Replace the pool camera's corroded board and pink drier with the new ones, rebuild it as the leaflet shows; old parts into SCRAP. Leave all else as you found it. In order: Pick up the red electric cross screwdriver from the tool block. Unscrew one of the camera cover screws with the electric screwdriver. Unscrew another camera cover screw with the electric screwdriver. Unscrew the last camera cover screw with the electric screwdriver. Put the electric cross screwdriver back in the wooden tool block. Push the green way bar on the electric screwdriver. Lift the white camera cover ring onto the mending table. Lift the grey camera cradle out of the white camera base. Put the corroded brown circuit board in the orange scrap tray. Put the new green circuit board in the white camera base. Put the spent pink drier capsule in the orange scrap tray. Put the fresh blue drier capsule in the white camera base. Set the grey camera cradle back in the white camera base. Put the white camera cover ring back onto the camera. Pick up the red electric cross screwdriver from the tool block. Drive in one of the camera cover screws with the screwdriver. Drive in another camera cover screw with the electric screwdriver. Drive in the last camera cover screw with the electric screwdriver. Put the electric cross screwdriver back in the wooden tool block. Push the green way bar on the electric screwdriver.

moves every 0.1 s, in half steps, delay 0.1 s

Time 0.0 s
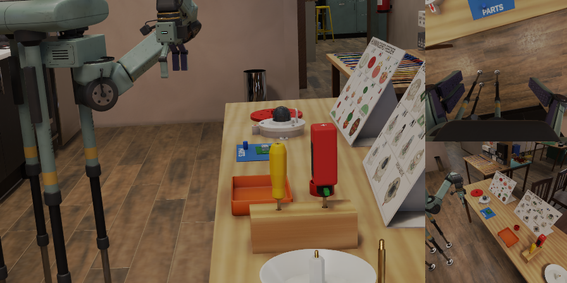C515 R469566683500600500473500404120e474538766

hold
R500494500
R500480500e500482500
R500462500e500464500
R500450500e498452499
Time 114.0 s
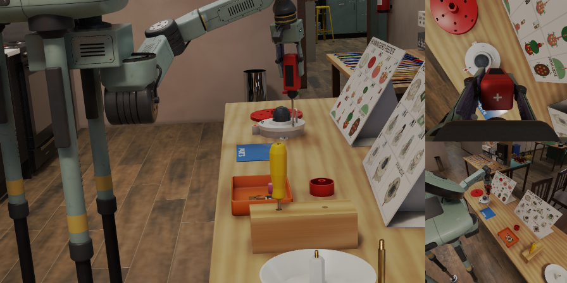C515 R556572712512598516587498451041e464542691

R443460512500502500500
R416466533500506500500
R406480552500506500500
R421504562499504502500
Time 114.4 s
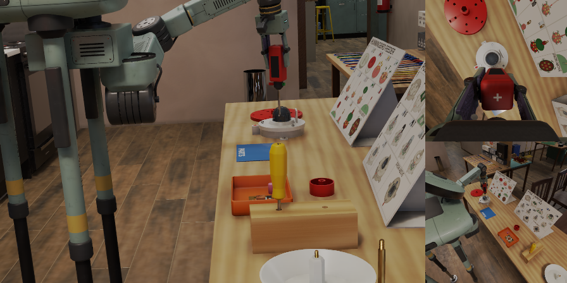C515 R544565716513598516586497449041e456539692

R445520558499504502500
R475524536
R492516514
R500506500
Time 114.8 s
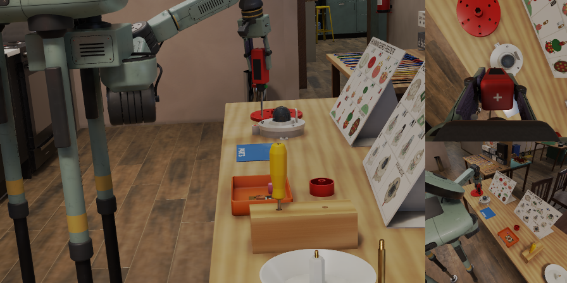C515 R534569726513598515585497447041e446543693

hold
hold
hold
R500504500
R500510500
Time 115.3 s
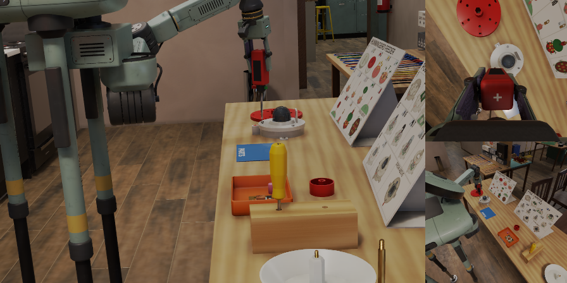C515 R534569726513598516585498447041e446543693

R499512502
R500510500
R500506500
R500504500500500500500
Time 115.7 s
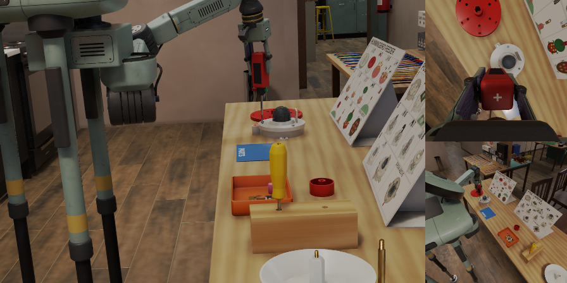C515 R534571726513598516585498447041e445544693

hold
R500504500
hold
R500510500
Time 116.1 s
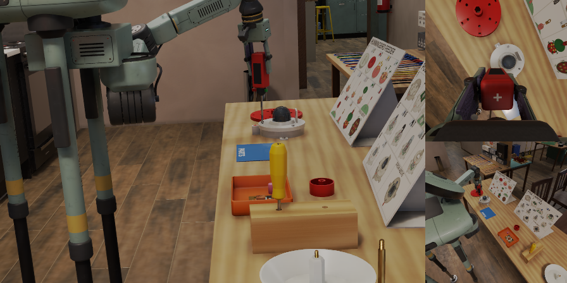C515 R534571726513598516585498447041e445544693

R500516500
hold
hold
R501518503
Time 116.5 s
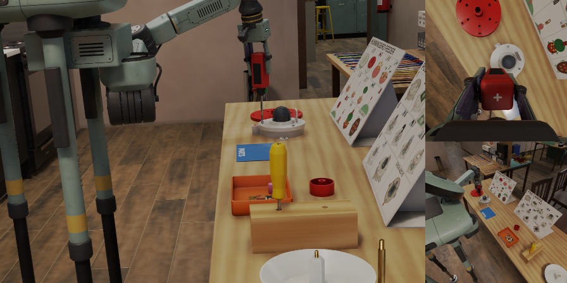C515 R534571725513598517585498447041e444545694

hold
hold
R502518501
hold
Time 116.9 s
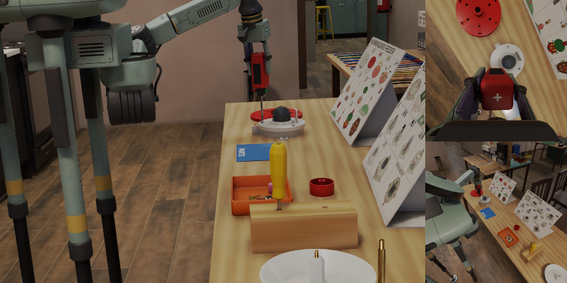C515 R534571726513598516585497447041e444545694

hold
hold
hold
hold
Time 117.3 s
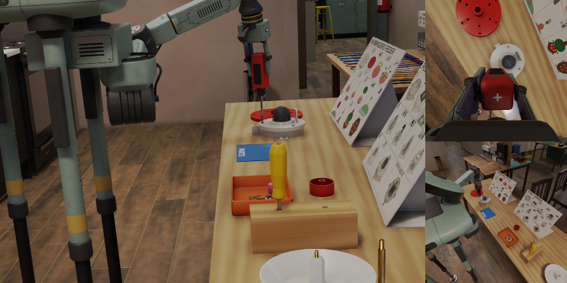C515 R534572726513598517585498447041e444545694

R502518501
hold
hold
hold
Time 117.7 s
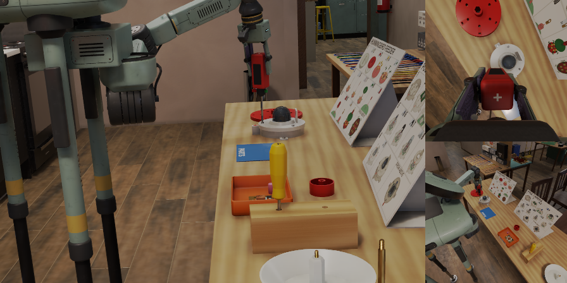C515 R534572725513598517585498447041e444545694

hold
hold
R501518503
hold
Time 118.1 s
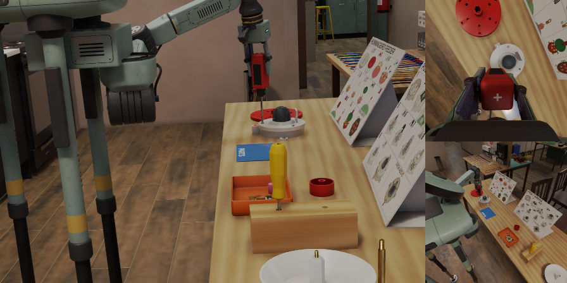C515 R534572726513598517585498447041e445545694

hold
hold
hold
hold
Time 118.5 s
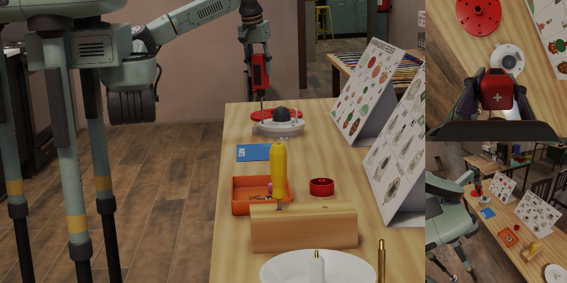C515 R534572726513598516585497447041e444545694

hold
hold
hold
hold
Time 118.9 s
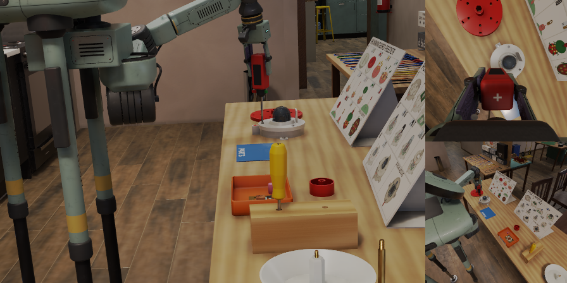C515 R534572726513598516586497449041e444545694

hold
hold
R502506501499500502500
R502498501499494502500
R500490500500494500500
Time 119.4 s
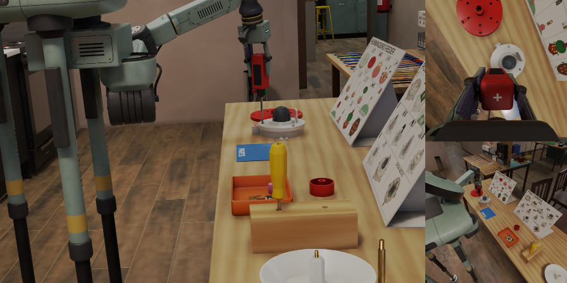C515 R534572726513598516586497449041e445545694

R503480502
R522466518500502500500
R546460540
R574468558500504500500
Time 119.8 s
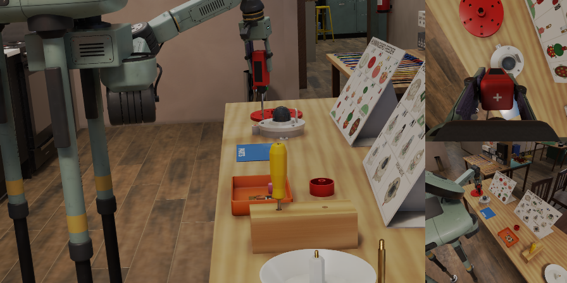C515 R535569727512598516587497451041e448543693

R590480563503506499500
R589502539
R574518511503504499500
R543522499
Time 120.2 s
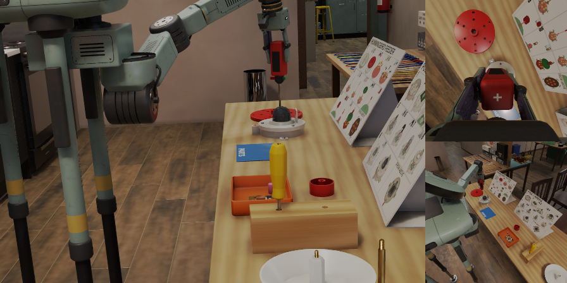C515 R552565738512598515585497448041e471539689

R514516500
R500506500
hold
hold
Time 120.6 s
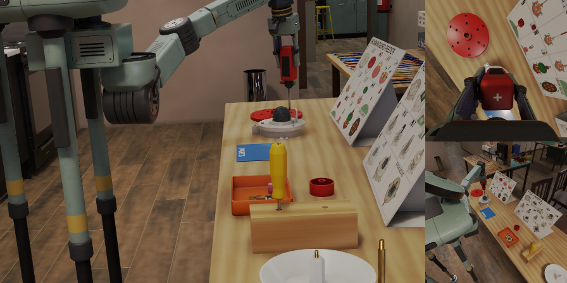C515 R557569738512598516585498447041e475541688

R500498500
R500500500
R500504500
R500508500
R500510500
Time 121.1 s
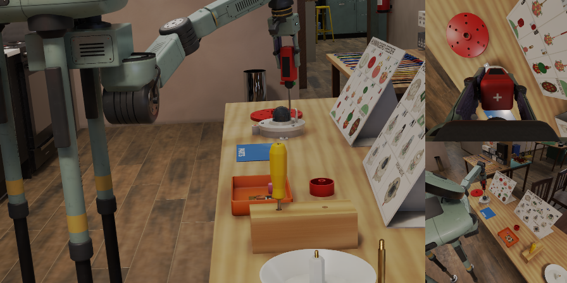C515 R557570738512598516585498447041e475541689

R500512500
hold
hold
R500510500
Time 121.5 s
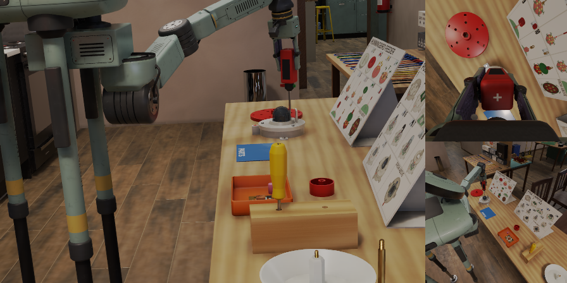C515 R557571738513598516585498447041e474542689

R500514500
R500516500500500500500
hold
hold
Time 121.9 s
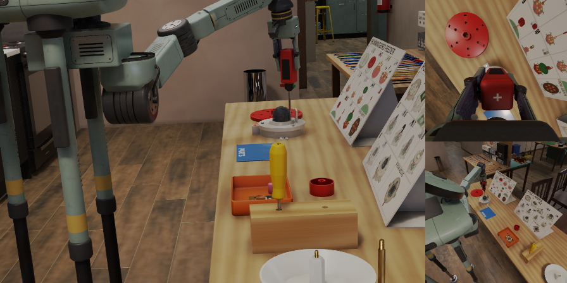C515 R557571738513598517585498447041e474542689

R502518501
hold
hold
hold
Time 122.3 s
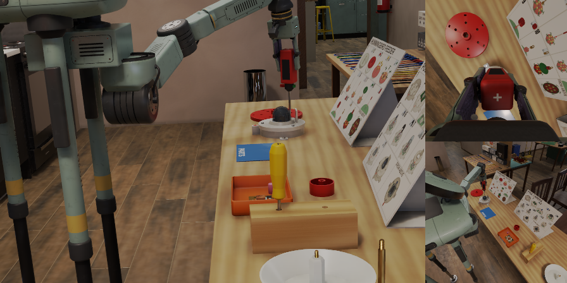C515 R557571738513598517585498447041e473542689

hold
R501518503
hold
hold
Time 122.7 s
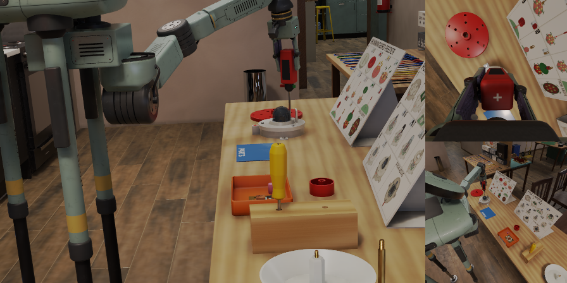C515 R557572738513598517585498447041e473542689

R502518501
hold
hold
hold
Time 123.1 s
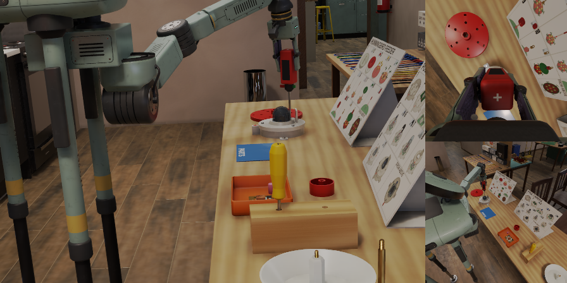C515 R557572738513598517585498447041e473543690

hold
R502518501
hold
hold
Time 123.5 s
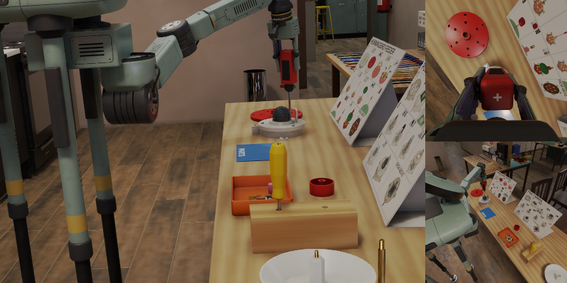C515 R557572738513598517585498447041e473543690

hold
hold
hold
hold
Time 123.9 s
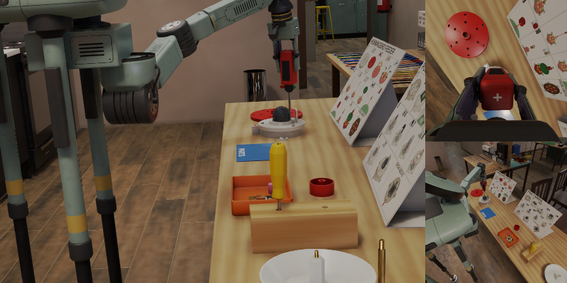C515 R557572738513598517585498447041e473543690

hold
hold
hold
hold
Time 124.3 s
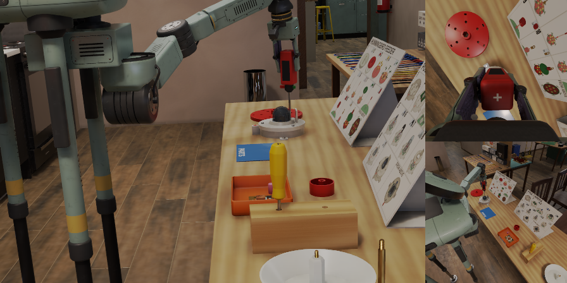C515 R557572738513598517585498448041e473543690

hold
hold
hold
R502506501499500502500
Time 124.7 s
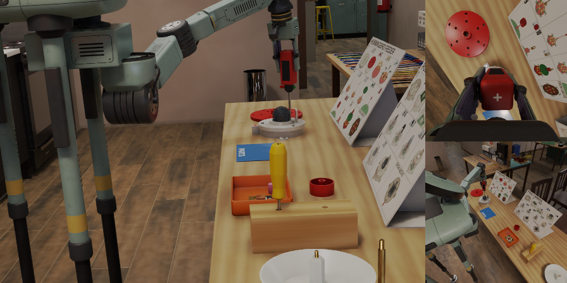C515 R557572738513598517586497449041e473543690

R502496501499496502500
R503490499499496502500
R500478496
R500446481501504498500
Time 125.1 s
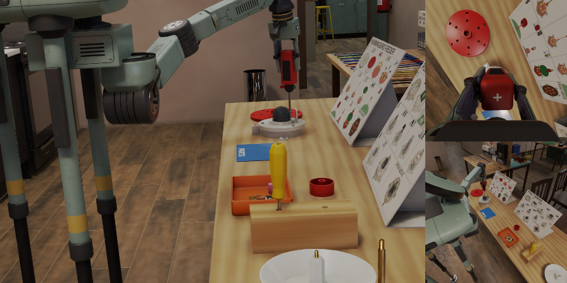C515 R557572738512598516587498451041e474542689

R500420462501512498500
R504426425500518500500
R506448393499522502500
R507472372499522502500
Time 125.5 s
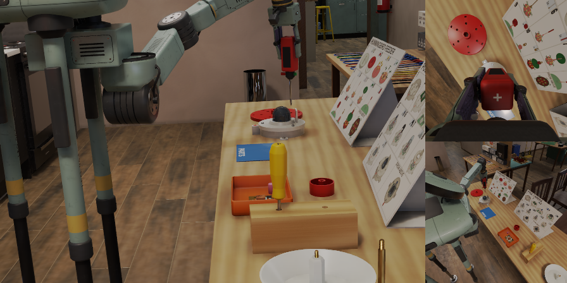C515 R558560730513598516583497445041e474536687

R504488368500520500500
R504496366497518501500e485504505
R504498366497518501500
R504500366497518501500
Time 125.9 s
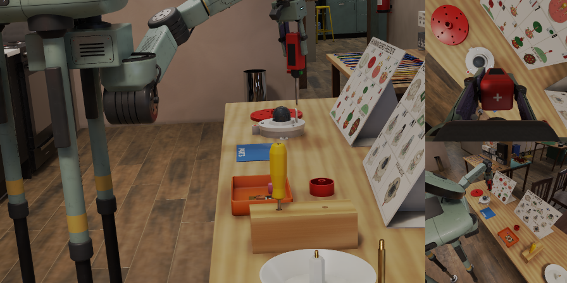C515 R559556703515598515574498433041e468534688

R500500363499518502500
R497498361497518501500
R494496362497518501500
R492498365497518501500
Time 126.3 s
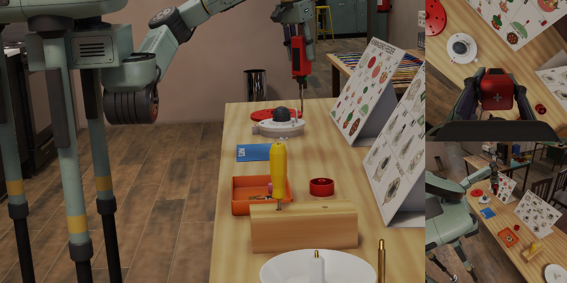C515 R559556675517598512565498424041e469534687

R491498363499518502500
R489498363500518500500
R490498362498518499500
R490498364497518501500
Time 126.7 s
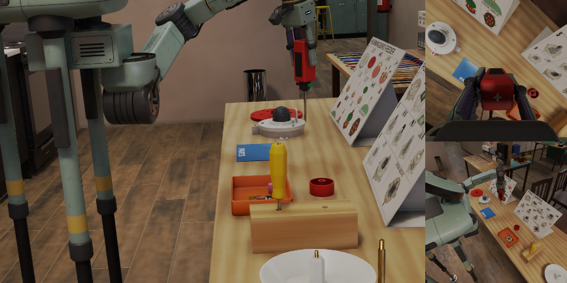C515 R558556648518598510555499417041e475531684

R490498364497518501500
R488498365499518502500
R489498363500518500500
R489498363498518499500
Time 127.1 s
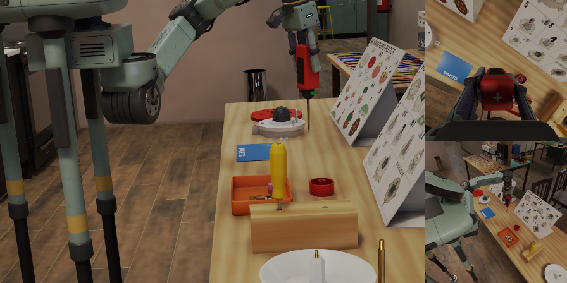C515 R556556620519598508544499410041e486526677

R489498363498518499500e580496439
R488496368497518501500
R490496364497518501500e578494421
R489498366500518500500e580502413
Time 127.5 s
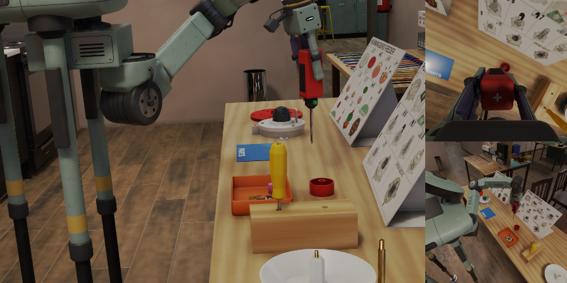C515 R553555592520598505532498405041e501524664

R489498363500518500500e575502406
R489498363498518499500
R489496366498518499500e557498394
R489496366498518499500e558514388
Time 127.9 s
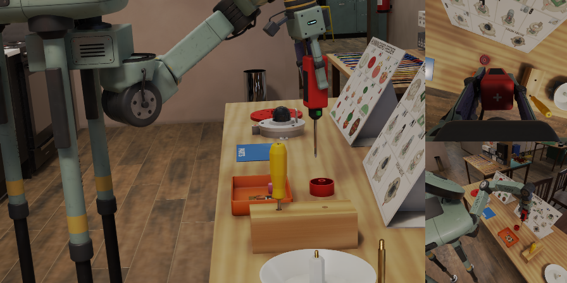C515 R552555564520598503520499402041e516522645

R491500367498518499500e545510387
R490500369498518499500
R488500368498520499500
R489512382498518499500
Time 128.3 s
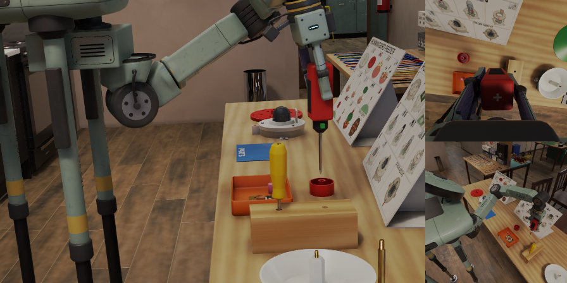C515 R549555536520598500507499400041e526523621

R494524404498514499500
R498524442498510499500
R500514481
R502504501
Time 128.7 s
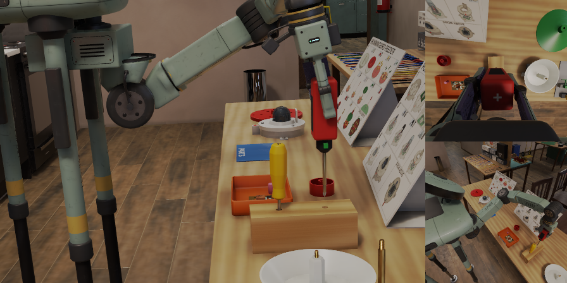C515 R548559516520598498497499400041e528525603

hold
hold
hold
hold
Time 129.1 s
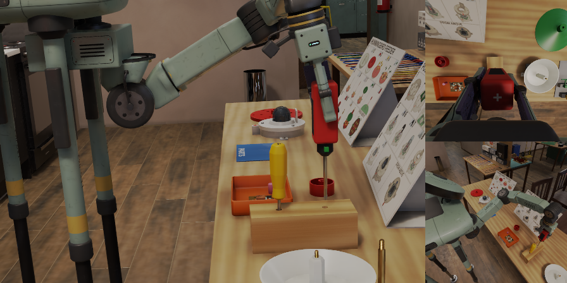C515 R548560516520598497496498400041e528525604

R500498500
R498504499
R497516501
R496536502
R499556502
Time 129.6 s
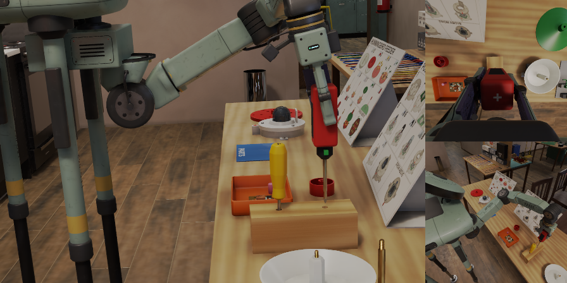C515 R547562516520598497496498400041e528526604

R500568500
R500570500
R499556502
R499532502
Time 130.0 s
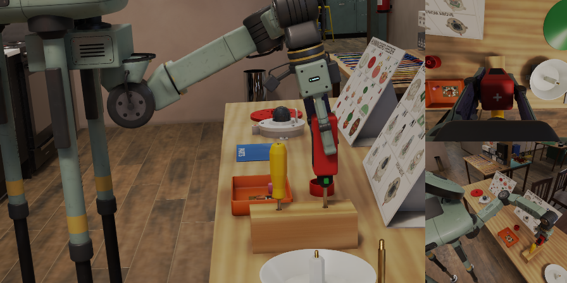C515 R547577516520598497496498400041e531531606

R500514500499500502515
hold
R500500500500500500500
hold
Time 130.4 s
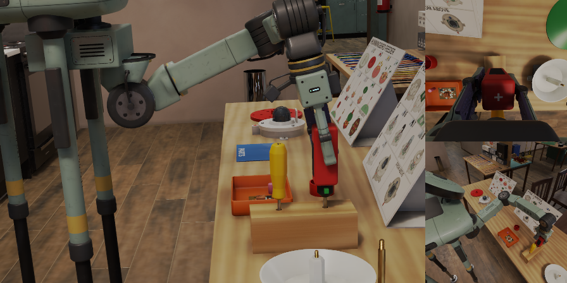C515 R547580516520598497496498400049e532534607

hold
hold
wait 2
R493472500
R487442501
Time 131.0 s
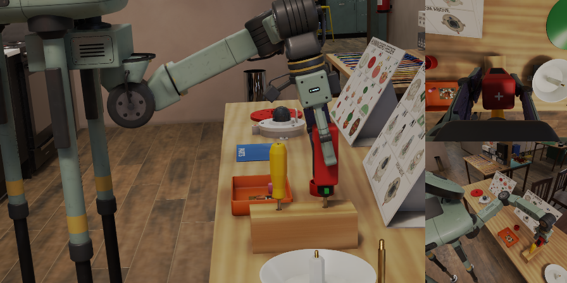C515 R547579516520598497496498400057e532533607

R482420503
R483420508499500502460
R494434536492500505460
R504458569485500509460
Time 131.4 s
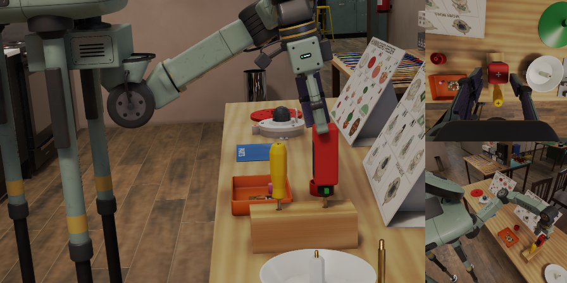C515 R544563517519598496496497400053e529527606

R513488593481502512460
R516518595481502512460
R515556571483502513467
R512584541483502513500
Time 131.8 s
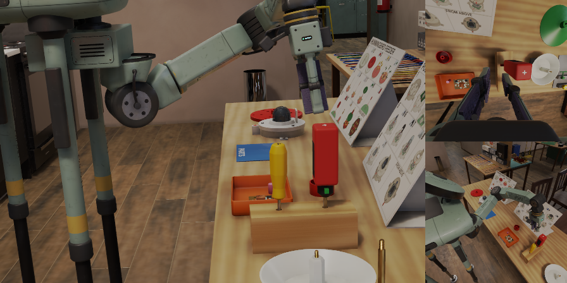C515 R546563535512598482496483402019e529532627

R505598503483502513500
R501604479480502513500
R498602466480502513500
R499594464482502510500
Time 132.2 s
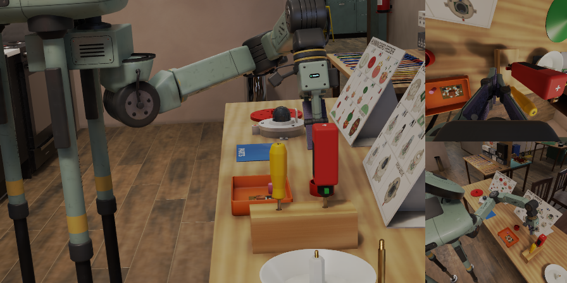C515 R547583535503595469496469405000e531549639

R499570471489500507500
R499540483
R498518492
hold
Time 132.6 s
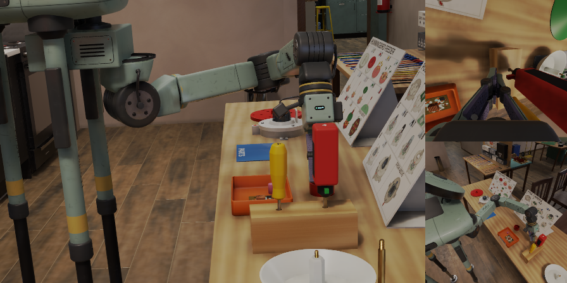C515 R547596530499593463497463407000e533561639

hold
hold
R500498493498504499500
R498496485499506497500
R499496476
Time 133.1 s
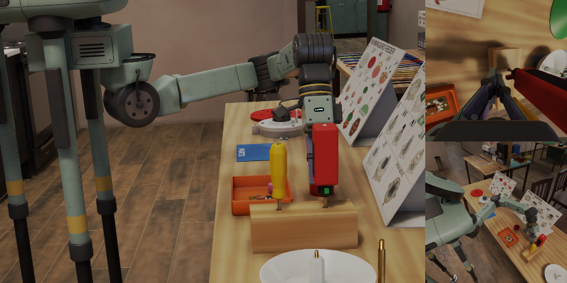C515 R547596529499593462496462408000e533561639

R500498474
R499500483
R500502496
R501500517
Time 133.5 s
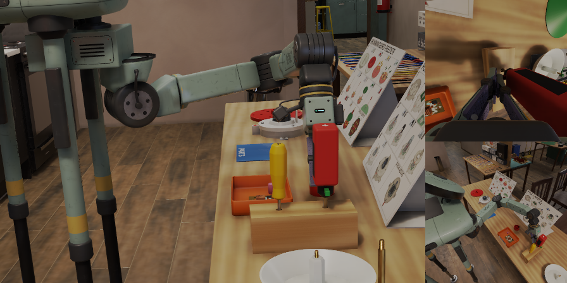C515 R547595525499593463495463407000e534560634

R502500532
R500500526
hold
R500500500
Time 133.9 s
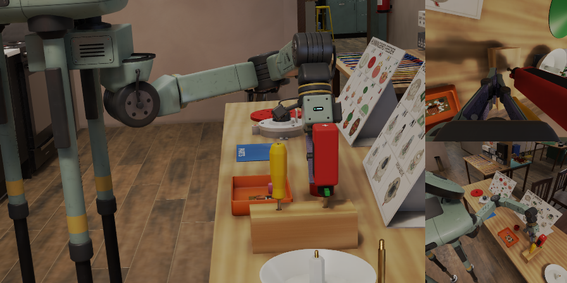C515 R547595529499593462495462407000e533561639

hold
R500494504500500500540
R496472521500500500540
R492446540500500500540
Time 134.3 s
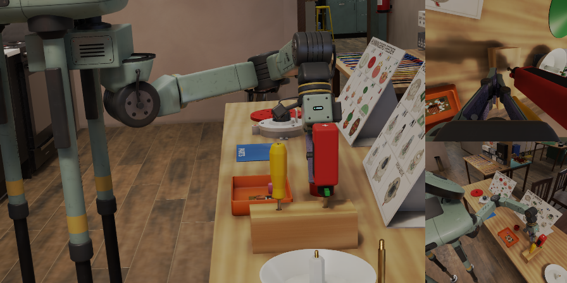C515 R547595530499593463495463407000e533561639

R489428552500500500540
R489424555500500500540
R489428555500500500540
R491434549502500501540
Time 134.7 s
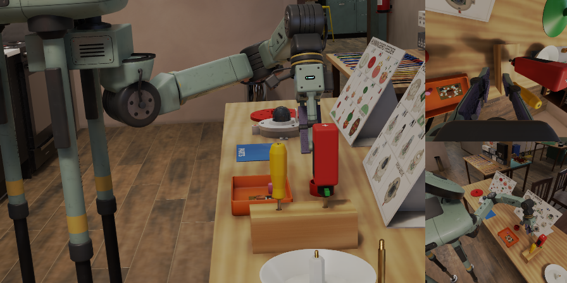C515 R545580540500593462495462408031e529556646

R494458529502500501540
R498484511
hold
hold
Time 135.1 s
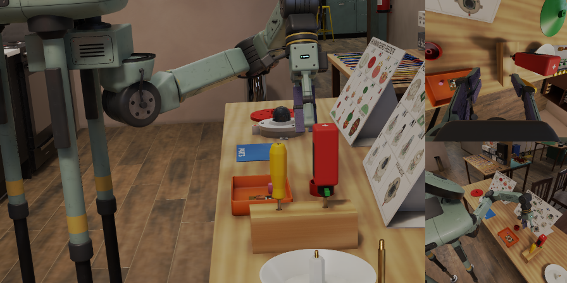C515 R543573546500593463495463407067e526552650

R500500500
hold
hold
hold
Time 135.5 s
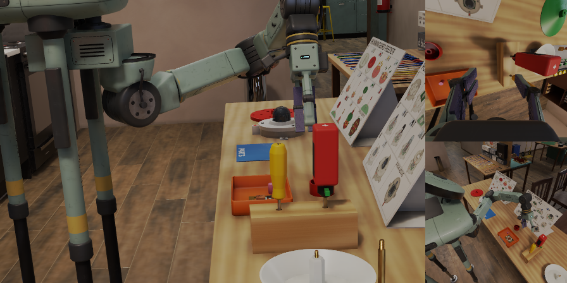C515 R544573546499593463495463407075e526552650

hold
hold
hold
hold
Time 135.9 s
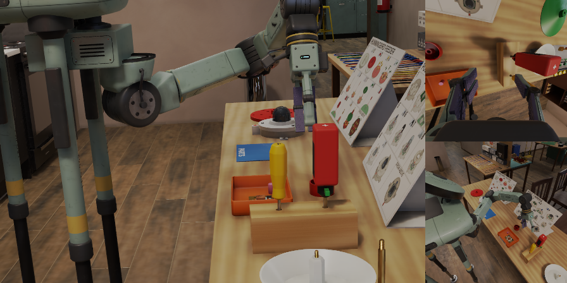C515 R544573546499593463495463407075e526552650

done
